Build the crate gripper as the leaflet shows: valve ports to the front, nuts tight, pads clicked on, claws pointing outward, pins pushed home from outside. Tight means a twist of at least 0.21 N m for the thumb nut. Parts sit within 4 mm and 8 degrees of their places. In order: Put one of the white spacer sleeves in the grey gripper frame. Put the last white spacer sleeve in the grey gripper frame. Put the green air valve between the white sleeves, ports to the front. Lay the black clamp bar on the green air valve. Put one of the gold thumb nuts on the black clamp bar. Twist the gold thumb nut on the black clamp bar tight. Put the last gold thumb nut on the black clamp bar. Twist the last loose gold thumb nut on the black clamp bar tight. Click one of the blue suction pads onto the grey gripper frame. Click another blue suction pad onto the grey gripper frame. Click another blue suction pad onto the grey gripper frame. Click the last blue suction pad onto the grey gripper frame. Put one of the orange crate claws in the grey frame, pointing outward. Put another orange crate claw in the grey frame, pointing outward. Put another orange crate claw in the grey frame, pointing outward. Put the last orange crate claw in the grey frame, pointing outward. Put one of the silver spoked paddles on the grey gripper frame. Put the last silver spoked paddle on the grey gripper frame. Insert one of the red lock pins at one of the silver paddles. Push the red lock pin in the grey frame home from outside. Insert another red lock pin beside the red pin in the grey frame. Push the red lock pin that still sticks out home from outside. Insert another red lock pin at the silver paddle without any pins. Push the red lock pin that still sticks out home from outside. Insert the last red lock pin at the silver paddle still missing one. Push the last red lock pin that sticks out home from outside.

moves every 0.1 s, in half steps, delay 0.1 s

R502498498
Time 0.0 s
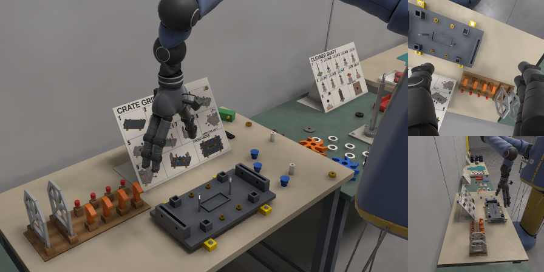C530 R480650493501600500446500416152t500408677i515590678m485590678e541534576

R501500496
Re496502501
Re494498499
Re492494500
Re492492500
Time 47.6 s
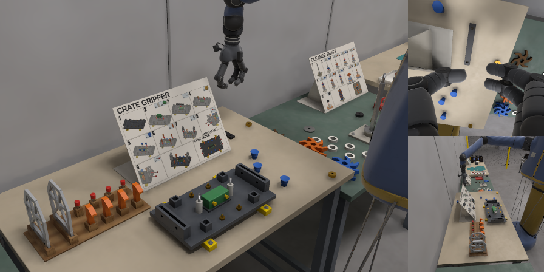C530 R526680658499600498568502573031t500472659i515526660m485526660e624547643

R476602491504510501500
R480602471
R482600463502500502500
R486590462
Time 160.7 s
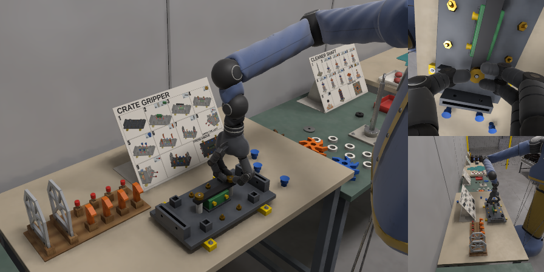C530 R523706534500600499421500562014t500480658i515517660m485516660e594604611

R504496497502470500500t500502499i500498499m500497499e493474507
R502496498502442500500t500499500i500501500m500501500
R502498500500418500500t500498500i500502500m500502500e501484504
R502498500500406500500t500497500i500504500m500503500
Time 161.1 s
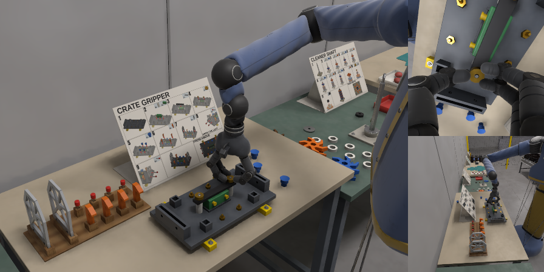C530 R523706534500600500409500543016t500479658i515517660m485517661e592600612

R502496500500404500500t500495500i500506500m500505500
R502498498502404500500t500494501i500507500m500508500
R501498496502404500500t500497500m500507499
R499498496502404500500t500500501i500502499m500503499e501492504
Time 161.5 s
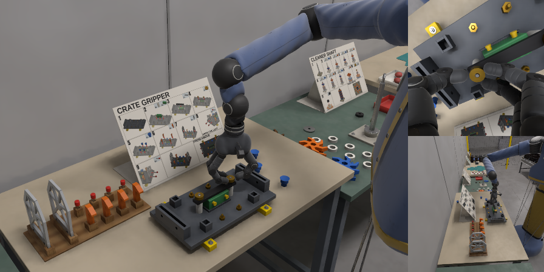C530 R524706534500600500403500474026t500474658i515523660m485522661e592599612

R500496498500404500500i500500499
R500496498500404500500t500501500i500499500m500499500
R502496498500404500500e503490504
R502498498502404500500
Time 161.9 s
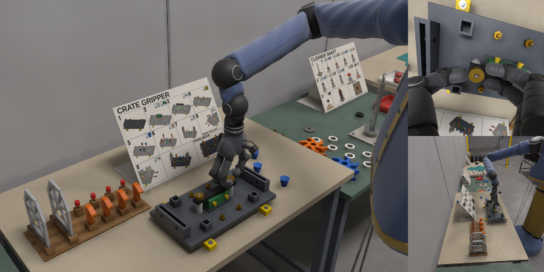C530 R523706534500600500444500417029t500474659i515525660m485525660e592597612

R500498498502404500500
R500496498500404500500
R500496498500406500500e503488504
R502496498500404502500
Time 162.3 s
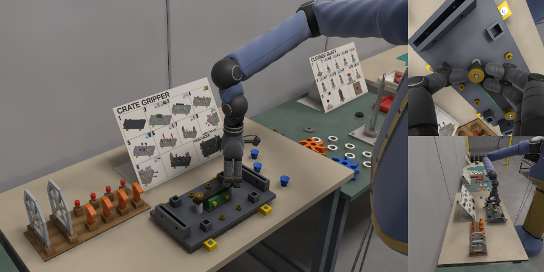C530 R523706534500600500512500401028t500474658i515525660m485525660e591596612

R499498496502404500500
R501498496502404500500
R499496496500406500500e500492502
R502496498500406500500
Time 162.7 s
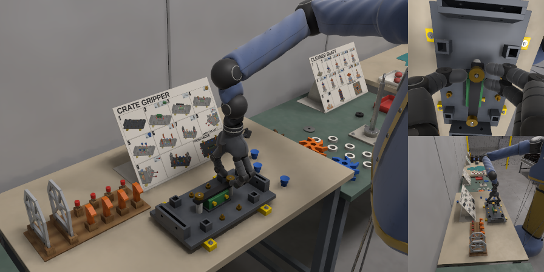C530 R523706534500600500574500433028t500474658i515525660m485525660e590595612

R501498496500404500500
R501498496502404500500
R501496496502404502500e498486502
R501496496500404500500
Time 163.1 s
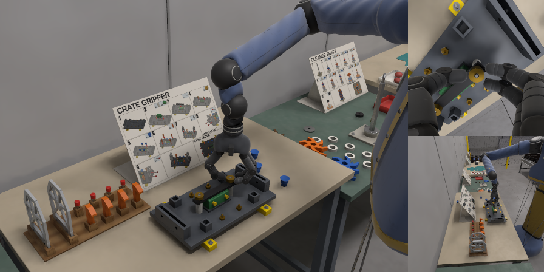C530 R523706534501600500600499497028t500474658i515525660m485525660e589593612

R504498497500404500500
R502498498500406500500
R502496498502406500500
R501496496502404500500
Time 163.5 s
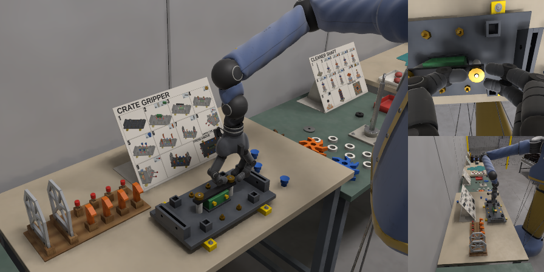C530 R523706534500600500578500563028t500474658i515525660m485525660e588591613

R503498495500404500500e503490504
R504498497500406500500
R504496497500404500500
R502496498500404500500
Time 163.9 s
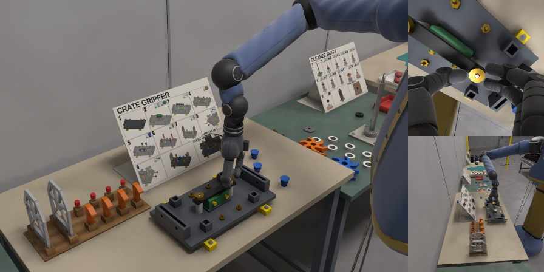C530 R523706533500600500518500598028t500474658i515525660m485525660e587590613

R502498498502404500500e501488504
R502498498502426500500
R502496498500464500500
hold
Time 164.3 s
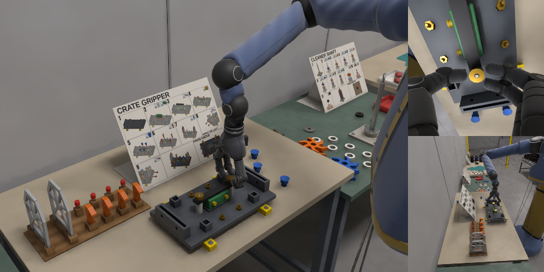C530 R523706534500600500455500589028t500474658i515525660m485525660e586588613

hold
hold
Rt500508500i500495500m500492500
Rt500510500m500490500e500490502
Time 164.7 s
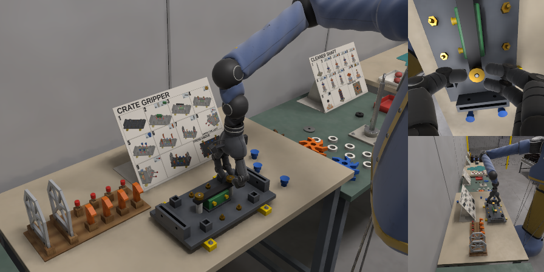C530 R523706534500600500451500587028t500474658i515524660m485525660e587588613

Rt500509500i500495500m500495500
Rt500497500i500495500m500495500
Ri500495500m500500499
Rt500501498i500498499m500497498
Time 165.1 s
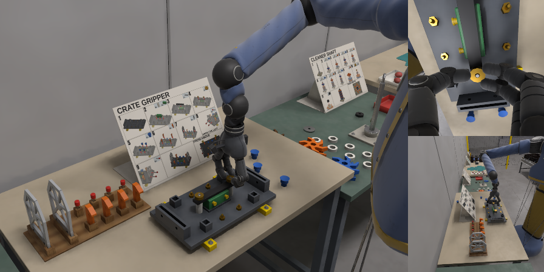C530 R523706534500600500451500587018t500478659i515519660m485518661e586586613

Rt500509495i500495497m500494496
Rt500515492i500491494m500489494
R501496496500506500500t500511495i500492496m500491496e500490502
R501496496500518500500i500491496m500490496e492476502
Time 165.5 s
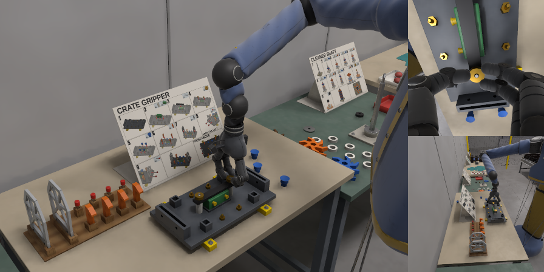C530 R523706534500600500452500588015t500480658i515518660m485517660e586586613

R501498496500542500500e488466502
R501498496500570500500
R501498496500588500500t500511495i500490495m500488495e502498502
R502498498498596500500t500513494i500489494m500487494
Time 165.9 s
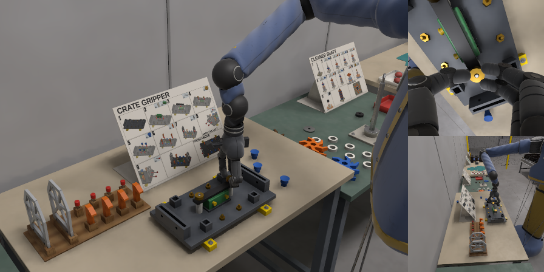C530 R523706534500600501488500599015t500480658i515518660m485517660e583582613

R502498498498596500500t500513493i500488494
R502498498498596500500e511508502
R502498498500596500500i500489494
R499498496500598502500
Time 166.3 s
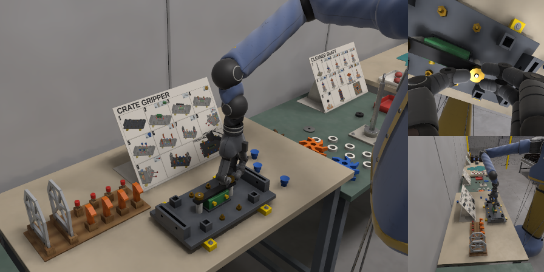C530 R523706534501600500556500583015t500480658i515517660m485517660e584583613

R500498498500598502500
R502498498498598502500t500512494m500488494e513506502
R502498498498596500500
R502498498498596500500
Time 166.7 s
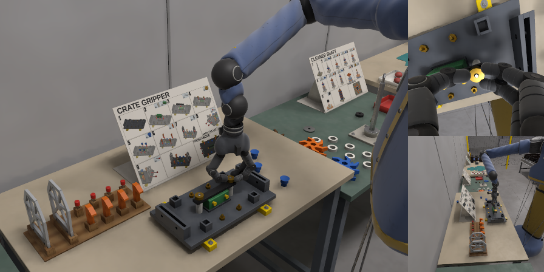C530 R523706534500600500597500526015t500480658i515517660m485517660e585585613

R502498498500598502500
R502498498500598502500e511508502
R502498498500598500500i500490494
R502498498500598500500
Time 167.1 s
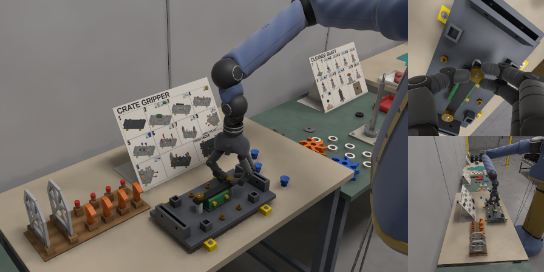C530 R523706534500600500590499456015t500480658i515517660m485517660e586587613

R502498498500596502500e513506503
R504498497500596502500
R504498497500598502500
R504498497500598500500
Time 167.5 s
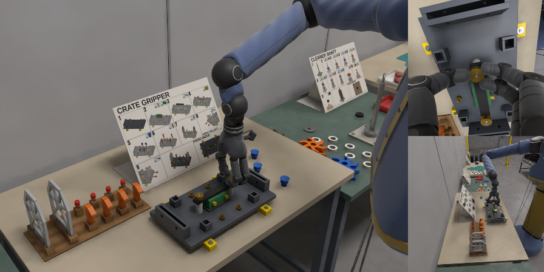C530 R523706534500600500538500408015t500480658i515517660m485517660e587588613

R504498497500598500500e509506502
R504498497500596500500
R504498497500596500500
R504498497500598500500e508508500
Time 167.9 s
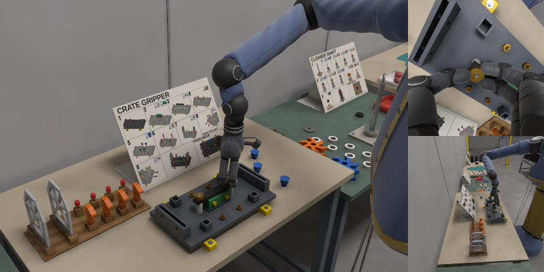C530 R523706534500600499468499405015t500480658i515517660m485517660e588590613

R503498495500598500500
R503498495500598500500
R503498495500596500500e504502501
R503498495500596500500
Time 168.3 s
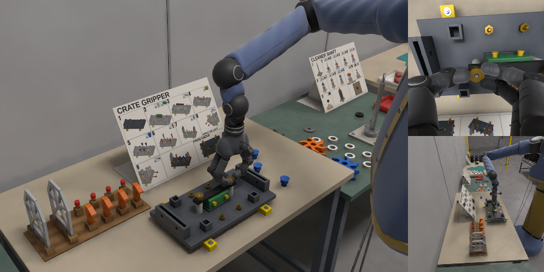C530 R523706534500600500413499451015t500480658i515517660m485517660e590592613

R503498495500596500500
R503498495500598500500
R501498496500580500500
R501498496500548500500
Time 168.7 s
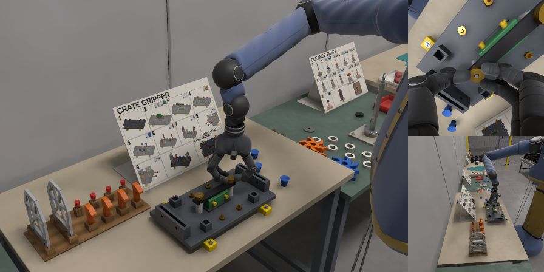C530 R524706534499600500402499519015t500480658i515517660m485517660e590593613

R501498496500526500500
R501498496500518498500
R501498496500516498500e500494502
R501498496500516500500
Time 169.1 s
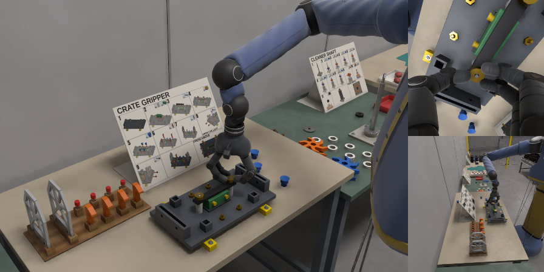C530 R523706534500600500408500539015t500480658i515517660m485517660e590595612

R501498496500516500500
R501498496500516500500
R501498496500516500500
R501498496500516500500
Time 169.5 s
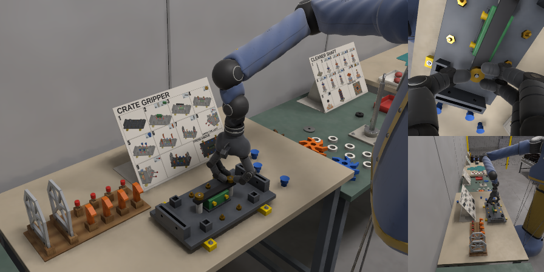C530 R523706534500600500413500549015t500480658i515517660m485517660e589594612

R501498496498518500500e515512501
R501498496498516500500e526536499
R500500498498516500500e537564492
R500500500498512500500e535556493
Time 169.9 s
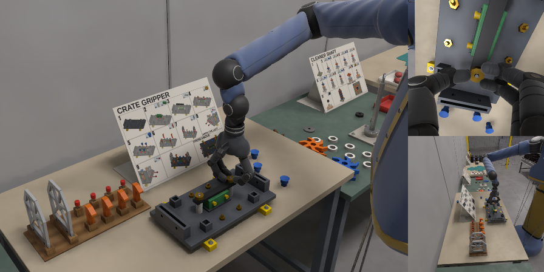C530 R523706534499600500420500560015t500480658i515517660m485517660e592597612

R502500500
hold
hold
R501498496502488498500t500506497i500495497m500493497
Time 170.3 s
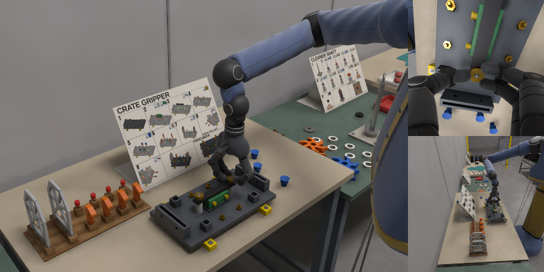C530 R523706534499600499422500563015t500480658i515517660m485517660e595604611

R501498496502472498500t500501500i500500501m500499500e487476505
R501498496502452500500t500498500i500501500m500501500e487462509
R502498498500434500500t500497500i500503500m500503500
R502498498500426500500t500496500i500504500m500504500
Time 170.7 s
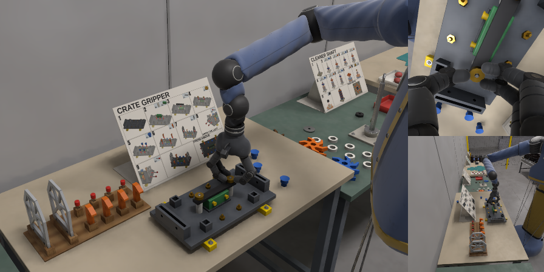C530 R524706534500600500409500541017t500478658i515519661m485518660e592600612

R502498498500418500500t500495501i500506500m500507500
R502496498502410500500t500496500m500506500e501490504
R502496500502406500500t500499500
R502498498502406500500m500501500
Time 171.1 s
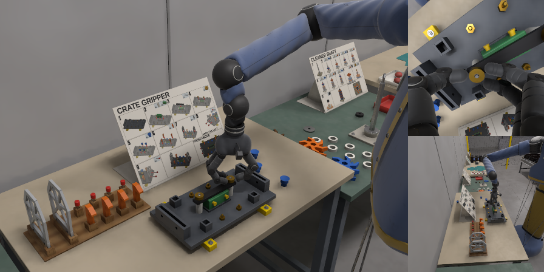C530 R524706534500600500402500480028t500473659i515524660m485525660e592599612

R500498498500406500500
R500496498500404500500e500488502
R500496498502404500500
R500496498502404500500
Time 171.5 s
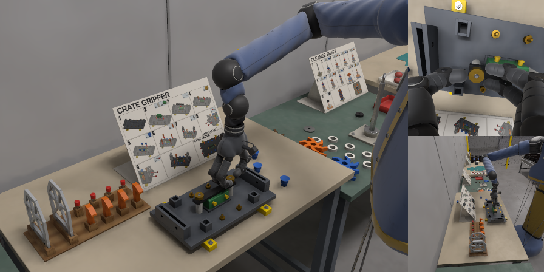C530 R523706534500600500438500421028t500474658i515525661m485525660e592597612

R502498498502406500500
R500498498500406500500
R500498498500404500500e500490502
R500496498502402500500
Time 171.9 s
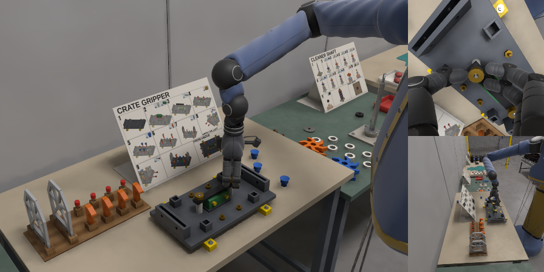C530 R523706534500600499504499400028t500474658i515525661m485525660e591596612

R501496496502402500500
R501498496500402500500
R502498498500402500500e503490504
R502498498502402500500
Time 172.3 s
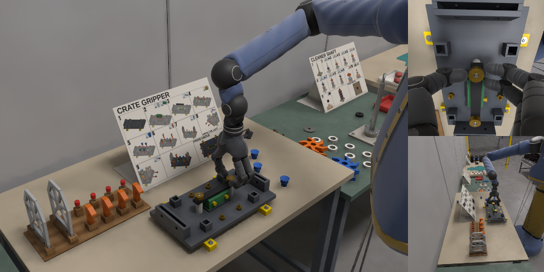C530 R523706534500600500570499428028t500474658i515525661m485525660e590595612

R501496496502400500500
R501496496500402500500
R501498496500402500500e503490504
R502498498500402500500
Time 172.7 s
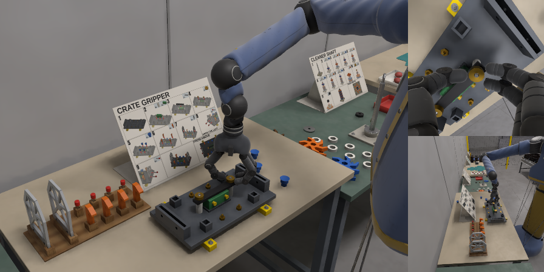C530 R523706534500600500600500493028t500474658i515525661m485525660e589593613

R502496498502400500500
R501496496502400502500
R501496496500402500500e503490504
R502498498500402500500
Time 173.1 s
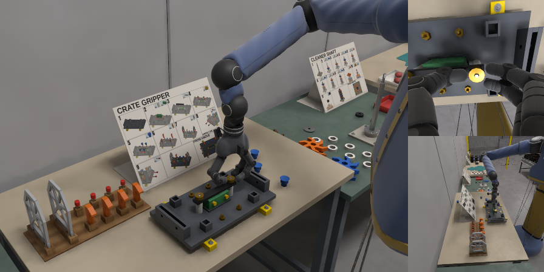C530 R523706534500600500578500562028t500474658i515525661m485525660e588592613

R502498498500402500500
R504498497502400500500
R504496497502400500500e498486502
R503496495500402500500
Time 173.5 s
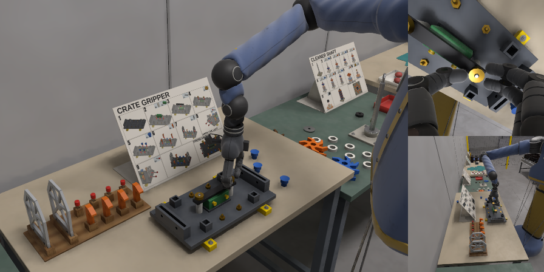C530 R523706534500600500516500599028t500474658i515525661m485525660e587590613

R502496498500402500500
R502498498500428500500
R502498498500466500500
hold
